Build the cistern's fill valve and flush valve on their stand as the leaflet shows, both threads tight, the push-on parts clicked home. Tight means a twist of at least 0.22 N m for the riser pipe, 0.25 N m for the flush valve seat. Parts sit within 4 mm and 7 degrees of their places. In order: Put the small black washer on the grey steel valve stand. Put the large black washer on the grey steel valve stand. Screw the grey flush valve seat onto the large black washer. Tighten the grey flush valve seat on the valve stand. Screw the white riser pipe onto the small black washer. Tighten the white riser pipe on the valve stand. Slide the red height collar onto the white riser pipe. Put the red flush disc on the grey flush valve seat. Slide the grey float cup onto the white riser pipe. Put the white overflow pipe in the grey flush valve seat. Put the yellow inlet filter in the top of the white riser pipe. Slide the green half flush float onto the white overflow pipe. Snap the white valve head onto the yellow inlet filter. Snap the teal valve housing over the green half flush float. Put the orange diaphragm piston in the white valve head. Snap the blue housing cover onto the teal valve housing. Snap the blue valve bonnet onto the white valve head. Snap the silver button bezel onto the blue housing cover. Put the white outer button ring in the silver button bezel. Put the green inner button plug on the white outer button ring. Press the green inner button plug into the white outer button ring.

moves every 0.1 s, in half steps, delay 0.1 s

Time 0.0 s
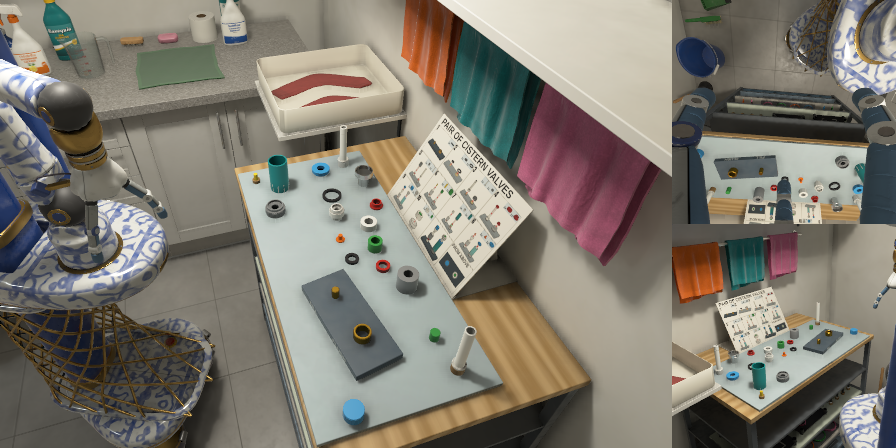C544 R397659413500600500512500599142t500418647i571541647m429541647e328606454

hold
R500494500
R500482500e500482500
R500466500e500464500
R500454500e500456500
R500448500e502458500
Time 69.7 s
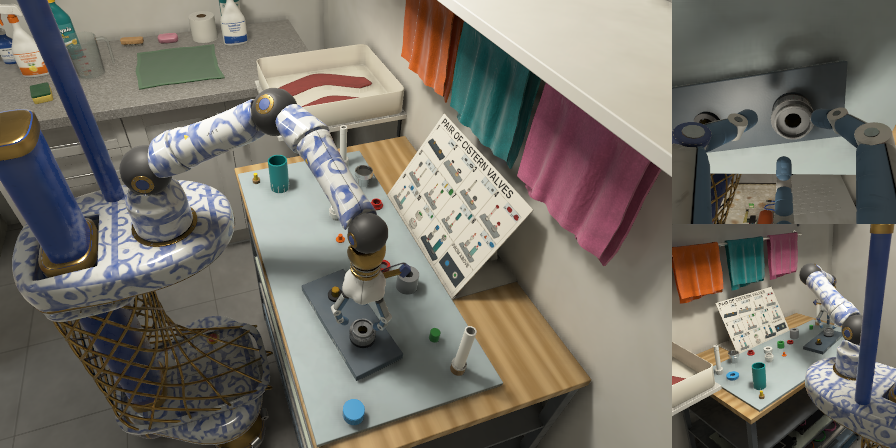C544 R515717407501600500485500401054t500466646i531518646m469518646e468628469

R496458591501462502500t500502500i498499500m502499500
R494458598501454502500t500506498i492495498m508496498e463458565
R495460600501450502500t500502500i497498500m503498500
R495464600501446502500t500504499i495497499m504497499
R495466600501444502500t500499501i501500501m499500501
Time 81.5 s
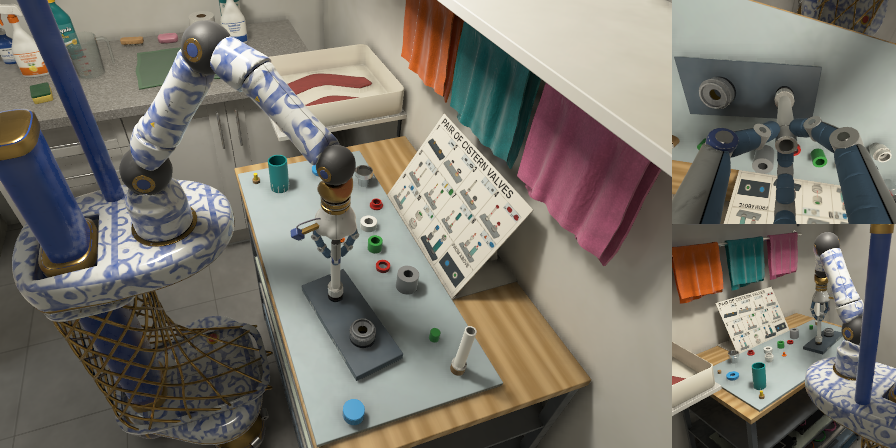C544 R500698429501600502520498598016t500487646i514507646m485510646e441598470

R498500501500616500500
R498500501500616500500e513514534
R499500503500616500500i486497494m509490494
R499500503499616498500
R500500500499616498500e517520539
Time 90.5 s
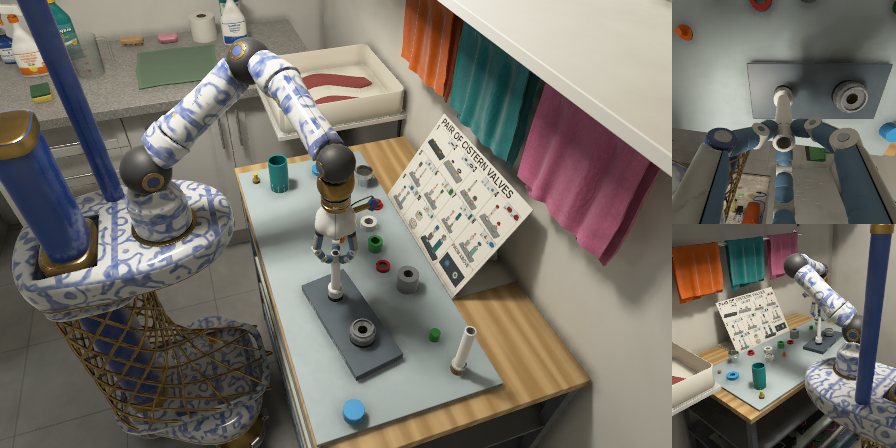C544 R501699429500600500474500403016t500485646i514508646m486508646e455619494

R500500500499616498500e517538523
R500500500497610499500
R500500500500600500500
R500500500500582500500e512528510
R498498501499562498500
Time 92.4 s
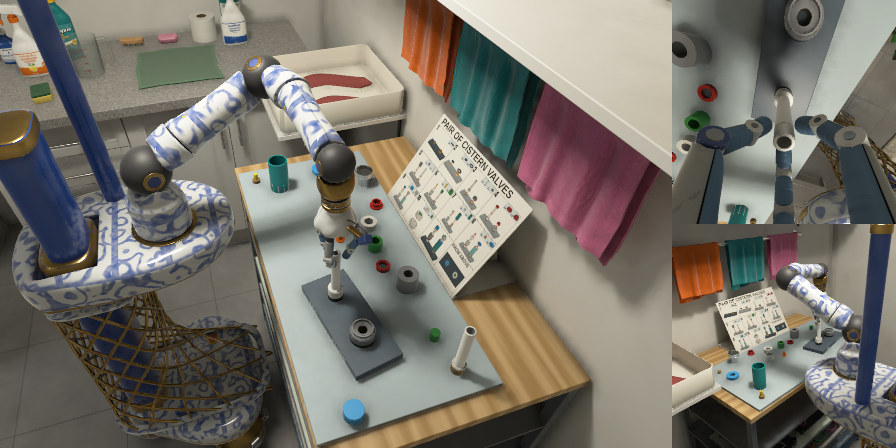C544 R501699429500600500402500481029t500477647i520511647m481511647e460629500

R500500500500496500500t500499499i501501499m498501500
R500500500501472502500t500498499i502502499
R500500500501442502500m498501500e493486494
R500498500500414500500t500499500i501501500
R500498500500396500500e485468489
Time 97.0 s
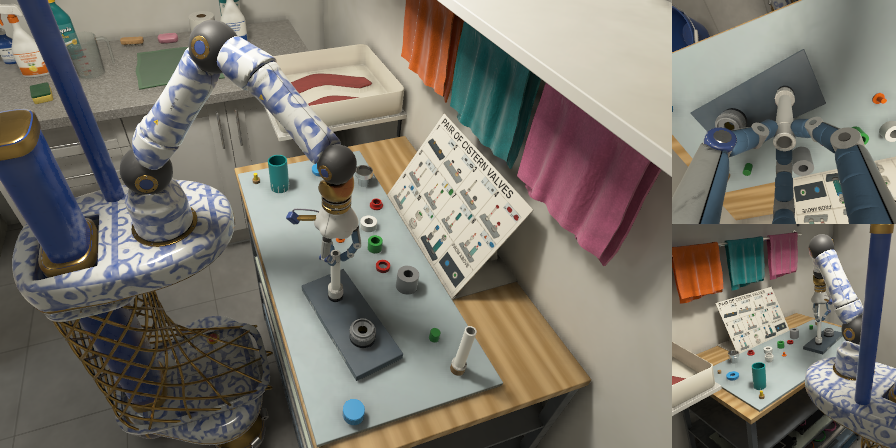C544 R501699429500600500568500573016t500485646i514508646m486508647e443601474

R500500500500616500500
R498500501499616498500e517518534
R501500502497614499500
R501500502500614500500
R500500500499616498500e519528533
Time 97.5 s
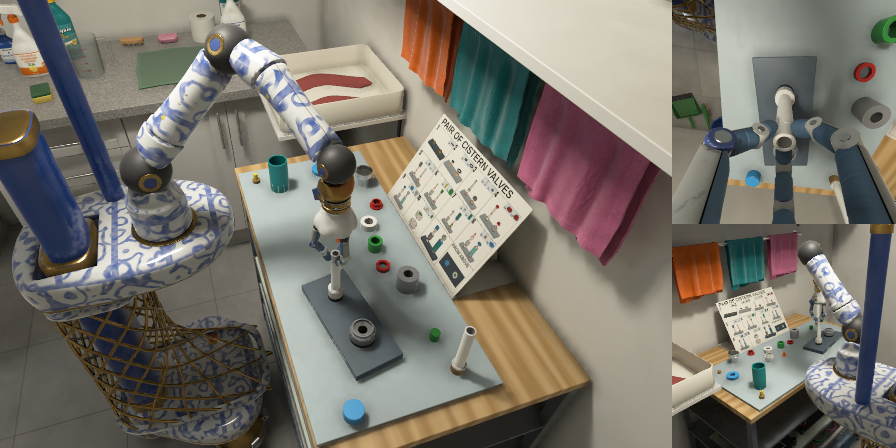C544 R500699429500600500596500472016t500485646i514508646m486507647e448606483

R501500502499616498500
R501500502499616498500
R500500500499616498500e520534531
R501500502499616498500
R503500501499614498500
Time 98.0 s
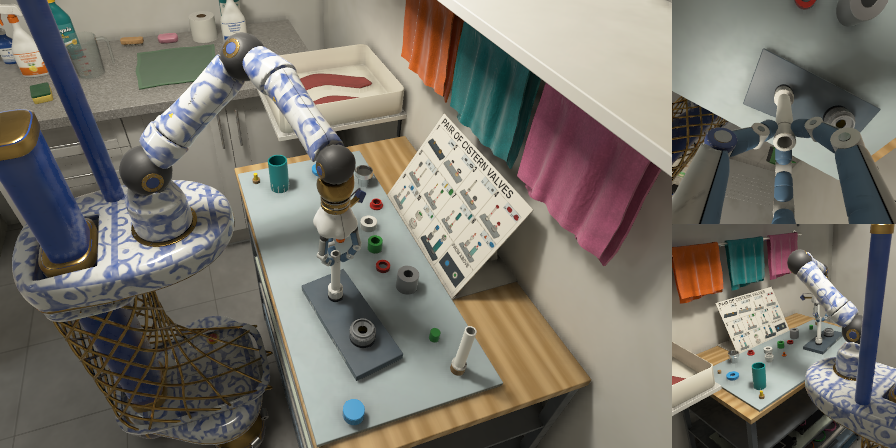C544 R500700429500600500518500402016t500485646i514508646m486507647e453615492

R502500499499616498500e522538524
R502500499499616498500
R502500499499614498500e519540521
R499500498499610498500
R502500499500602500500
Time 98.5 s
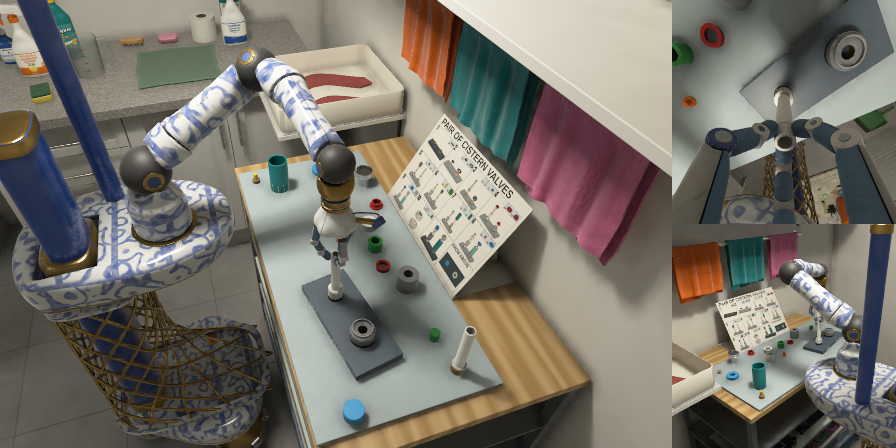C544 R501700430500600500421500438016t500485646i514509646m486507647e458625498

R499500498500582500500e514528510
R499500498499560498500
R499500498500534500500t500509495m513493493
R499500498t500507496i489495495m511494495
Rt500506497i491496496m509495496
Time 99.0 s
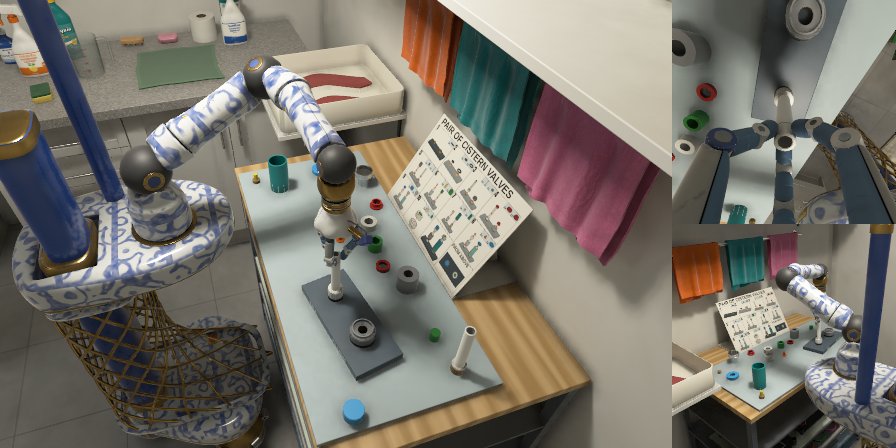C544 R501700430500600500402500482016t500485646i515508646m487508647e460629500

Rt500507497i490496495m510494495
Rt500505498i493497497m507496497
Rt500502499i498499499m502499499
Rt500499500i501500500m500501500
Ri501501500m499501500
Rt500498500i501501500m499501500
Rt500498500i502501500m498501500
Rt500495500i504502500m495503500
Ri503502500m495503499
Rm497502499
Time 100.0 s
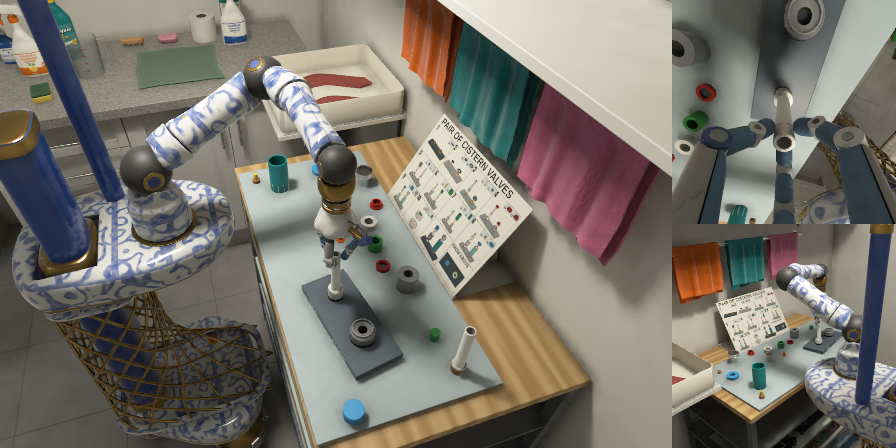C544 R501700429500600500402500481026t500479647i518510646m482511647e460629500

hold
R500500500500496500500t500497500i502501500m498501500
R500500500500472500500
R500500500500442500500i502501500e492484497
R500498500500414500500
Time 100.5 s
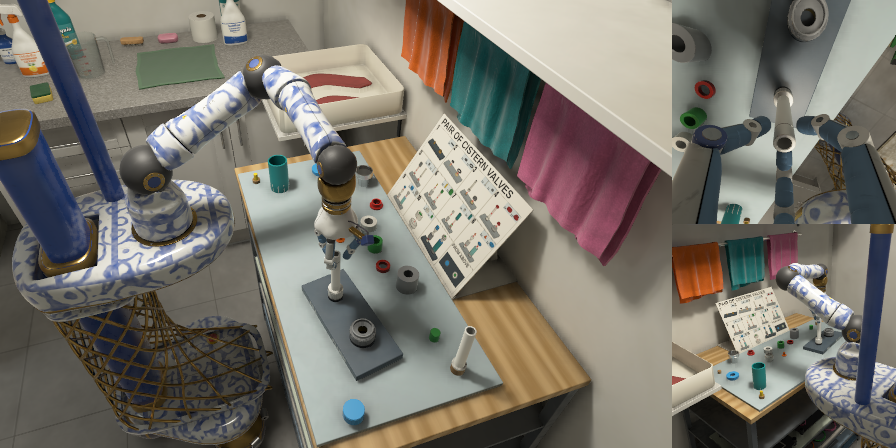C544 R501700429500600500406500466033t500475647i521512646m479513647e459628499

R500498500500396500500e484468487
R497500499501390502500
R500500500501388502500
R500498500501386502500e483464479
R500498500501386502500
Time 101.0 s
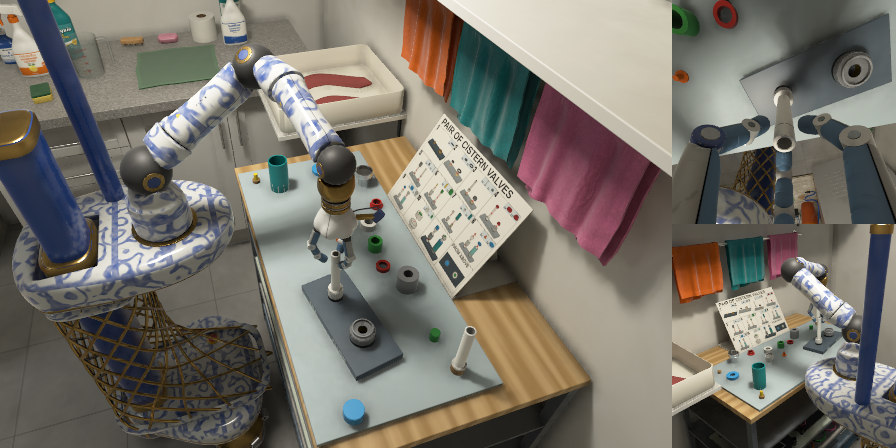C544 R501700429500600500478500403034t500475647i522512646m478513647e455618494

R500500500500386500500e482466475
R499498498500388500500
R500498500501388502500
R500500500501386502500e484472470
R500500500501386502500
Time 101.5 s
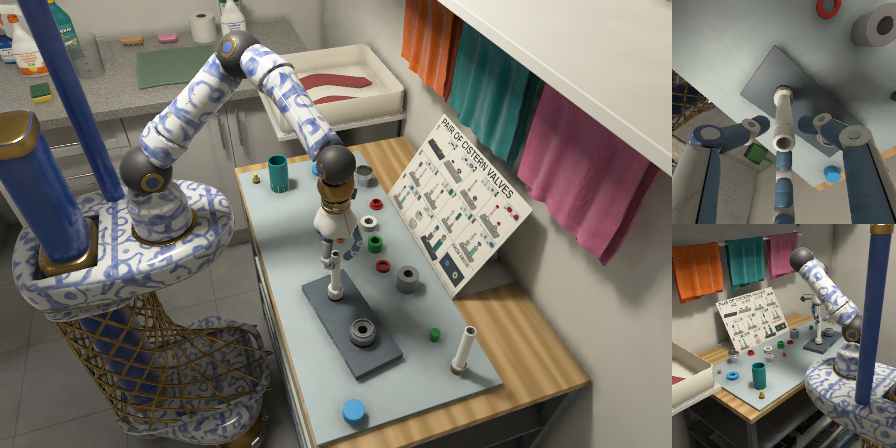C544 R501700429500600500576500435034t500475647i522512646m478513647e450609486

R500498500501388502500
R500498500500388500500e482478470
R500500500500388500500
R500500500501386502500
R500498500501386502500e486484469
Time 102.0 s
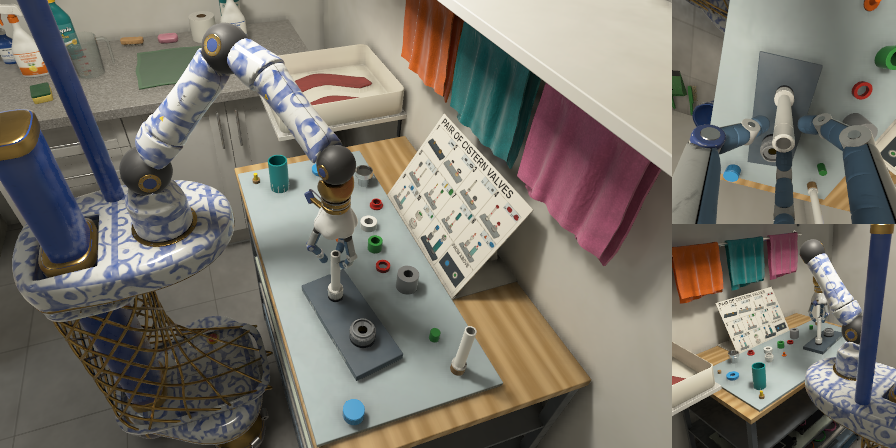C544 R501700429500600500593500537034t500475647i522512646m478513647e445602477

R500500500501388502500
R500500500501388502500
R500498500501386502500e488488473
R500500500500386500500
R500500500502388499500
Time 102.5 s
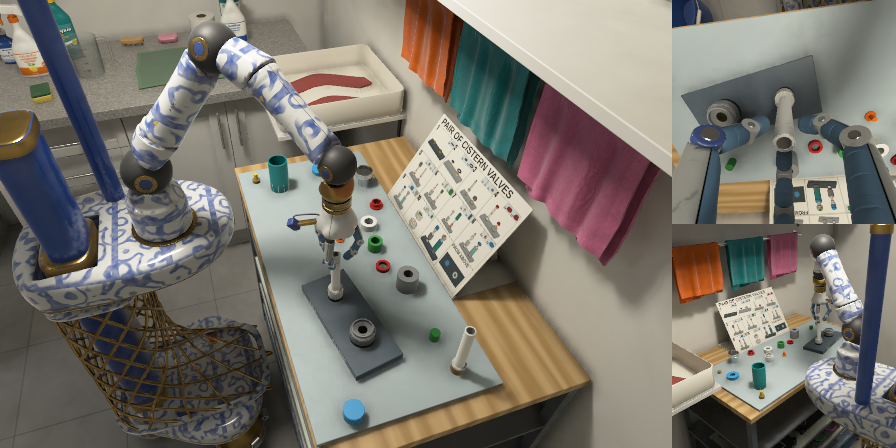C544 R501700429499600500511500599034t500475647i522512646m478513647e441599469

R500500500503392501500e492492478
R500498500500406500500
R501500502500428500500t500503500i498499500m502498500
R500500500500460500500t500505500i496498500m504497500
R500500500500486500500t500505500
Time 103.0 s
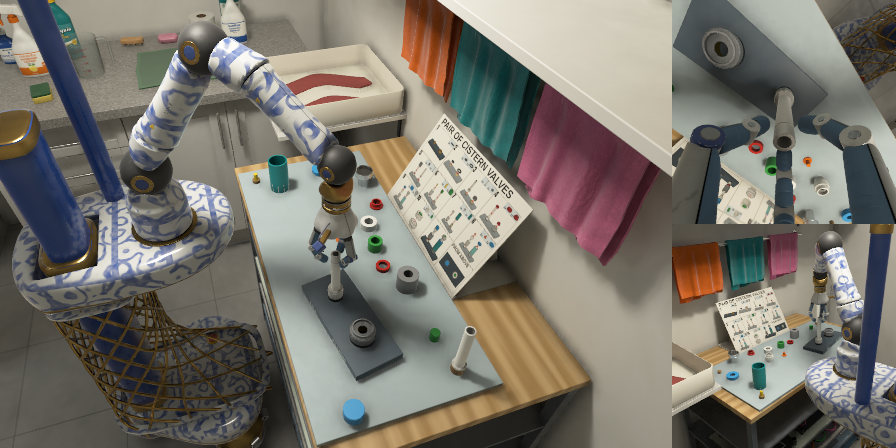C544 R501700429500600500433500574032t500476647i521512646m479512647e439597464

Rt500505500i496498500m504498500
Rt500505500i496498500m505498500
Rt500505500i496498500m504498500
Rt500501500i496497500m505497500
Rt500499500i500499500m505497500
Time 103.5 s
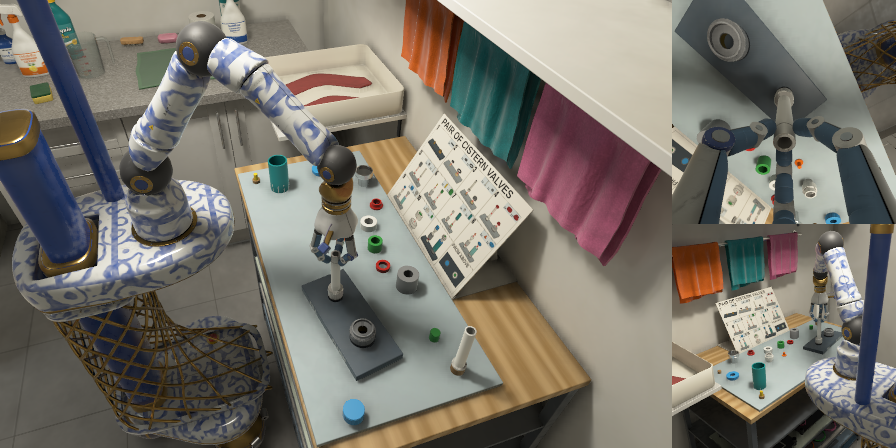C544 R501699429500600500431500572019t500483647i516509647m486508647e439597464

Rt500505498i495497498m505497498
Rt500514494i485492492m514492492
Rt500517492i481490489m517490489
Rm517490489
R500498500500506500500
R500498500500528500500
R498500501500554500500
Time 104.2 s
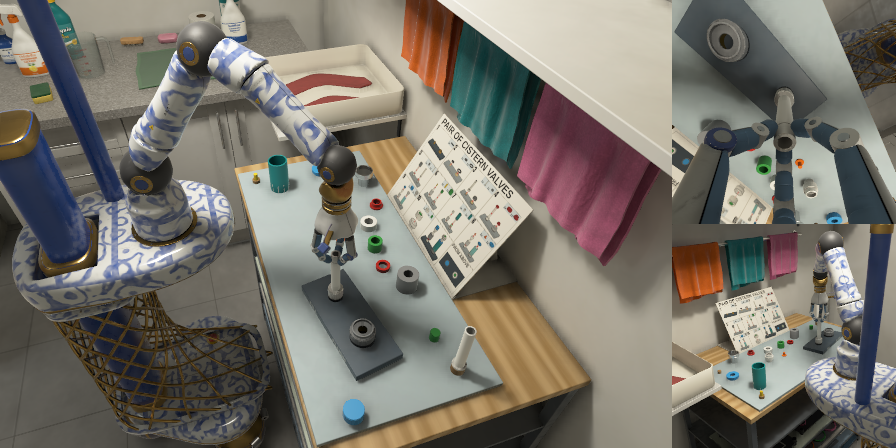C544 R501700429500600500434500575015t500484647i515508646m488507647e439597465

R498500501500580500500
R498500501500598500500e510508526
R498498501500604500500t500517491i480489487m518489487
R498498501500606500500t500519490i478488486m521487485
R498500501499606498500t500521489i476487484m523486483
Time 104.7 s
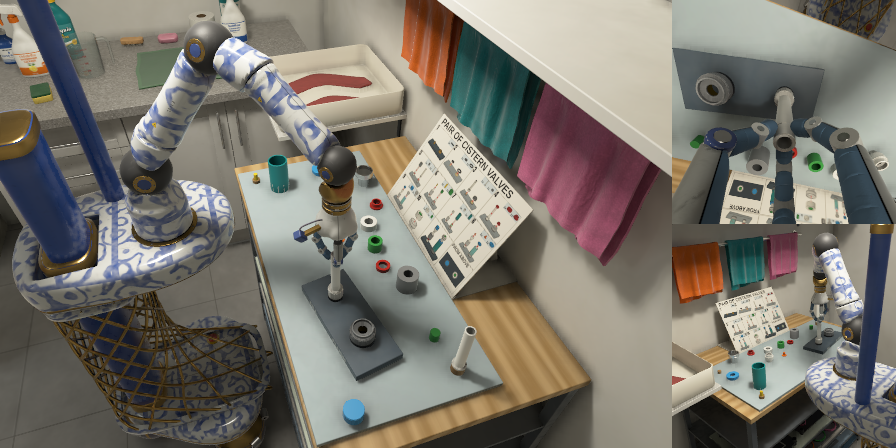C544 R501700429500600500512500599015t500484647i514507646m487507646e442599470

R498498501497606499500t500520489e515512533
R500498500500608500500
R501498502500606500500m523485483
R501498502500606500500
R501498502499606498500e515520533
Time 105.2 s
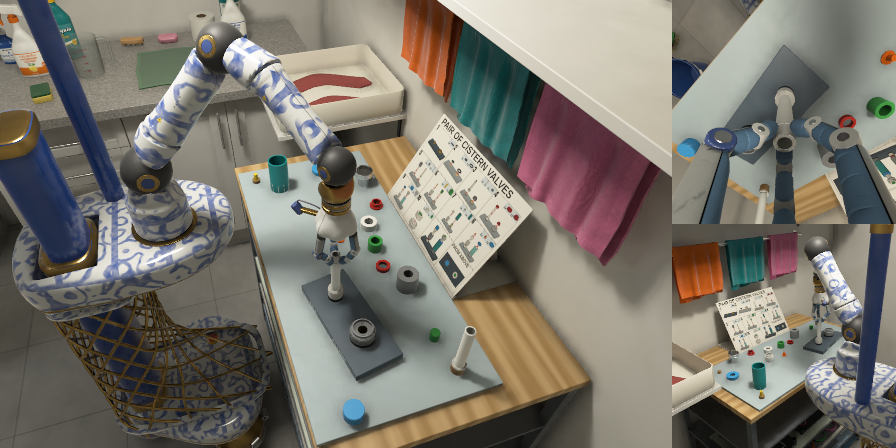C544 R501700429500600500591500542015t500485646i514507646m488508646e446603478

R501498502499606498500
R501498502499606498500
R500498500499606498500i476489484e518526532
R500498500499606498500
R501498502500606500500
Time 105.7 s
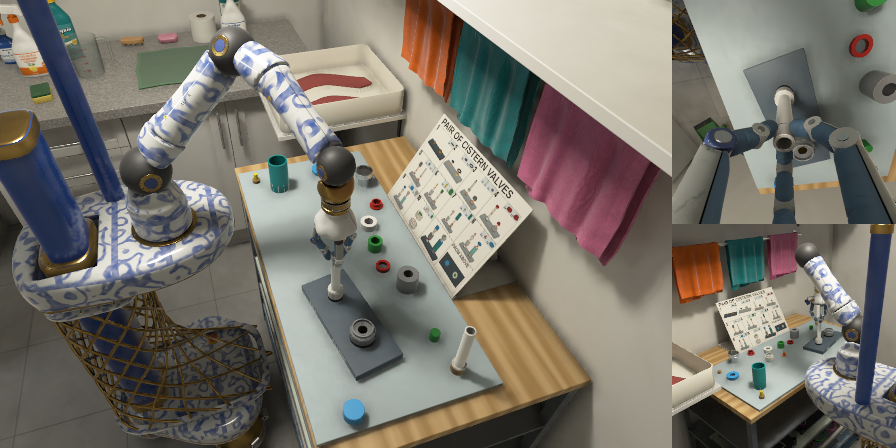C544 R500700429500600500584500445015t500485646i514507646m487508646e450610487

R500498500500604500500e519530527
R500498500499598498500
R500498500499586498500
R500498500499568498500i475490484m522483482
R502496499500548500500i473493484m521481482e510518515
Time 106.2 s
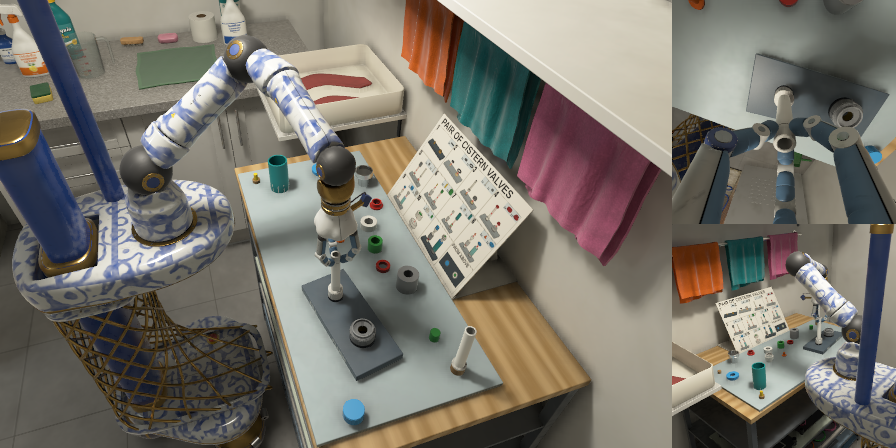C544 R500700429500600500509500400015t500485646i515505646m489510646e454616493

R502496499500526500500m520479483
Ri472496484m519478483
hold
Ri471497484m518477483
R500496500500502500500
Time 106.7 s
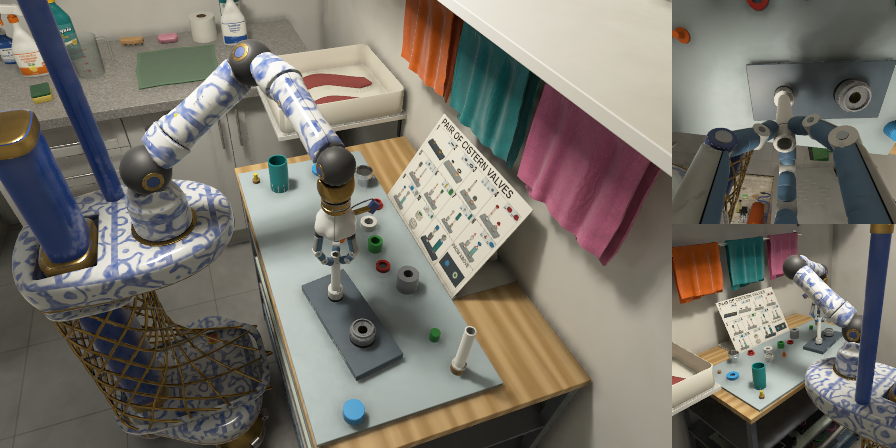C544 R501700429500600500493500400015t500486646i516504646m490511646e455618494

R502498499500518500500t501519490i471497484m518476483
R502498499500536500500
R502498499499546498500i470498483m517475482
R500498500497548499500
R500498500498550501500t501519489i470499484m516472482
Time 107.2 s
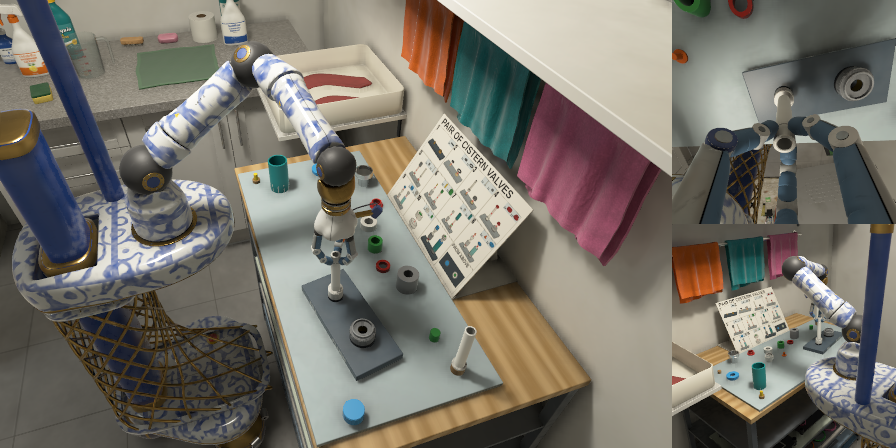C544 R501700429500600500466500406015t500485646i515506646m490512646e456620496

R502498499500550500500e508520510
R500498500500550500500t501519489i472499485m514469482
R497496503500548500500t501519489i474502486m514468481
R497498503500544500500
R497498503500536500500t501519489i474505487
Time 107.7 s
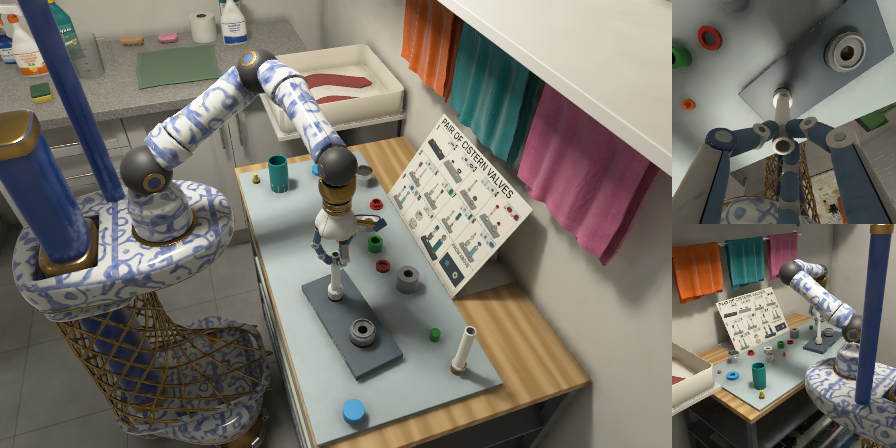C544 R501701429500600500429500430013t500486646i512503645m492515646e458625497

R497496503500522500500t501519489i474506487
Rt501519489
Rt501519489
Rt502518489i472506486
Rt501514493i478502490m513474487
Rt500505498i493500498m505493497
Rt500499500i500501500m499500500
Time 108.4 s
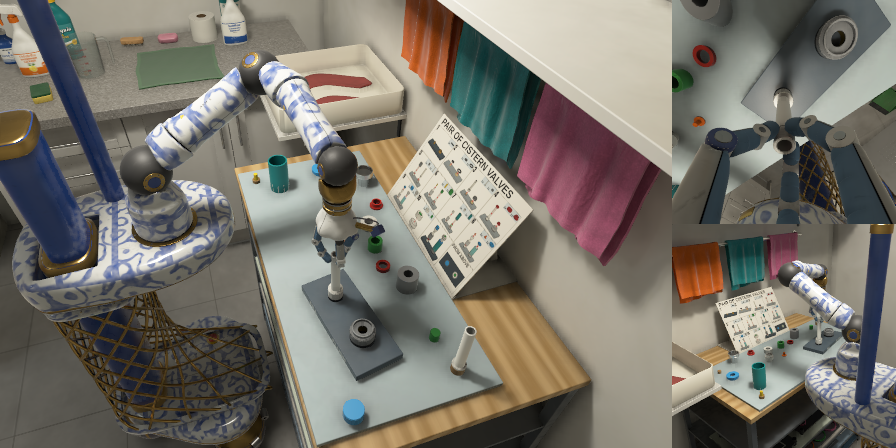C544 R501700429500600500420500440015t500486646i514501645m491515646e459625498

Rt500499500i500502500m498500500
Rt500498500i500502500m497500500
Rt500498499i500502499
Rt500495500i503505500m494501500
Rt500495500i504507500m493498500
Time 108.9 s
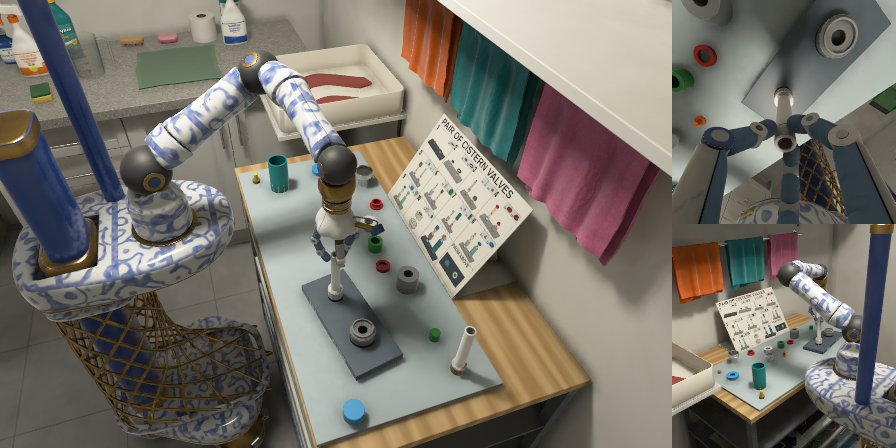C544 R501700429500600500420500440022t500482646i518503645m488516646e458625498

Rt500496501i504508501m493497501
Ri502506501m496497501
Rt500499500m498498500
Rt500499500i499501500m499498500
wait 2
R500478500t500497500i502501500m497501500e497498503
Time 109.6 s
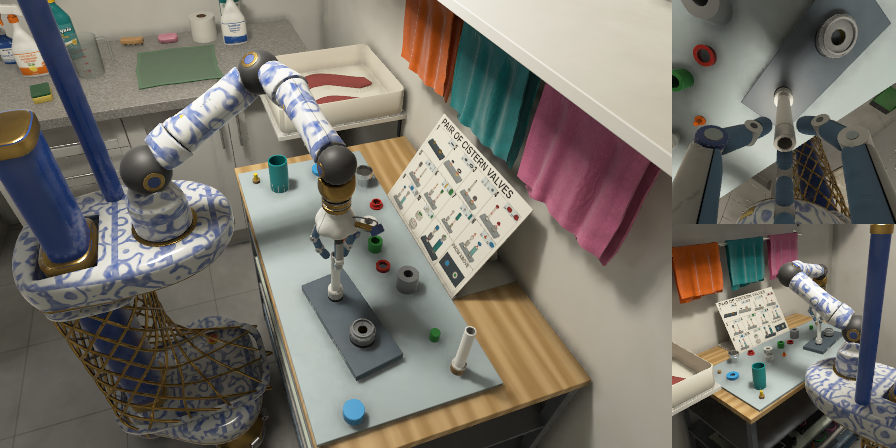C544 R501700429500600500420500440030t500477646i520512646m481512647e458625498

R500458500
R504456505500494500500m498501500
R513462512500486500500t500498500i502502500m497501500
R531470527500468500500t500492500i507504500m493504500
R547482540500452500500i507504500m493504500
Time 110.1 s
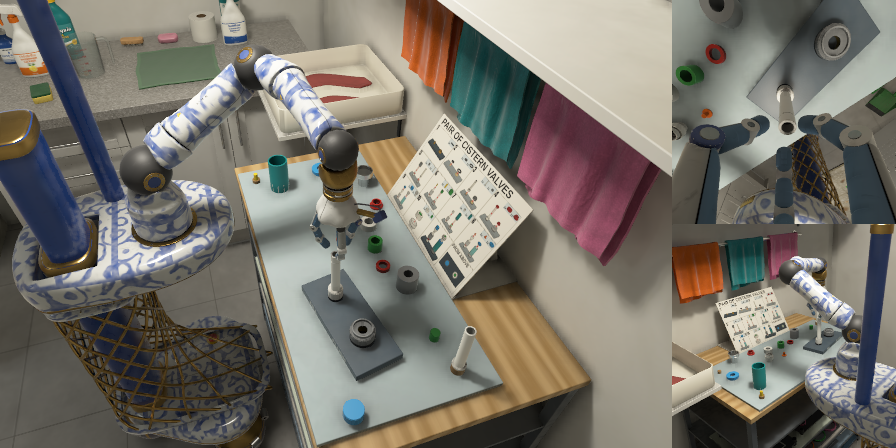C544 R503691431500600500425500434037t500474646i523513646m477513647e456621498

R550500543500444500500e501502502
R545518539501440502500e507508502
R541528534501440502500e508508499
R535532530502442499500e506508498
R530536527502440499500e506508498
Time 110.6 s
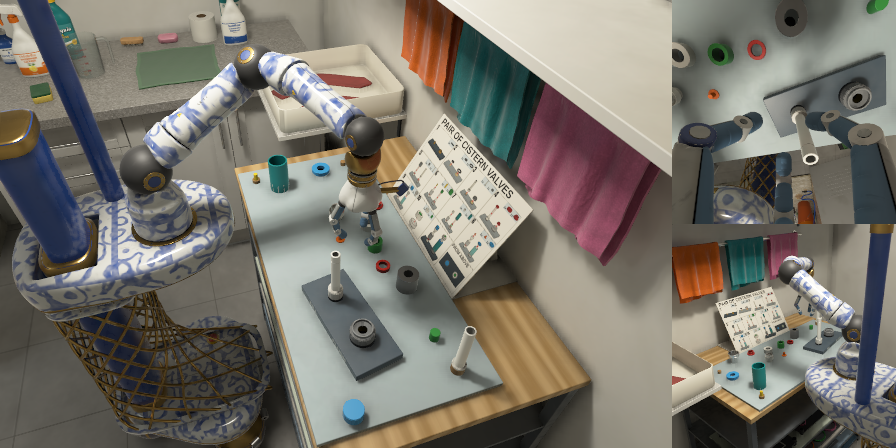C544 R515694442499600499471499404051t500467646i529517646m471517647e457623498

R528540524502440499500e507508495
R525542521502440499500e509510496
R524542519500440500500
R522544519500440500500
R522546519500442500500
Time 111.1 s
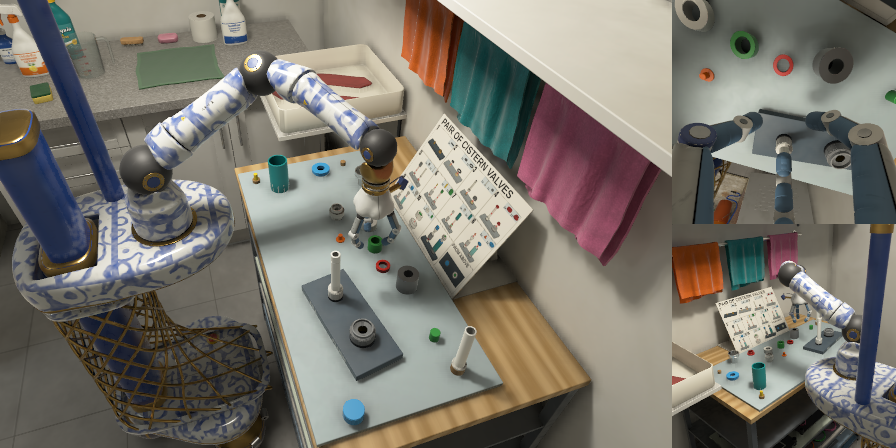C544 R523705448499600500529500404051t500467646i529517646m471517647e460626497

R522550519501442497500
R522556519502440499500e514524497
R522562519500442500500
R522566519500446500500
R519556516500462500500
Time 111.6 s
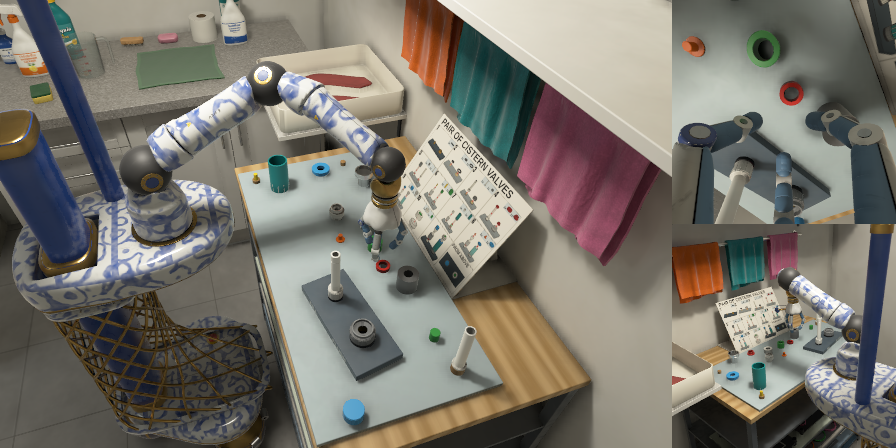C544 R529721454499600500575500434051t500467646i529517646m471517647e465633495

R512542510500480500500
R507528508
R504516505501500497500
R503506503
hold
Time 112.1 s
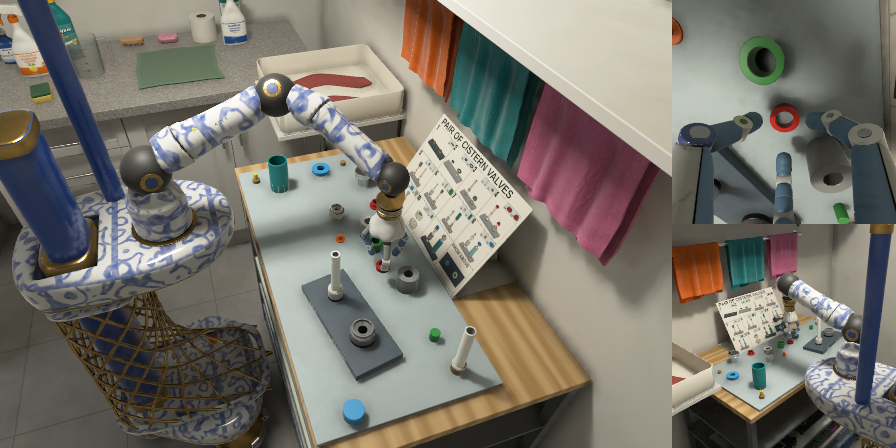C544 R532730456500600500584500445051t500467646i529517646m471517647e467637494

hold
R500514500
R500528500
R500530500
R498526501
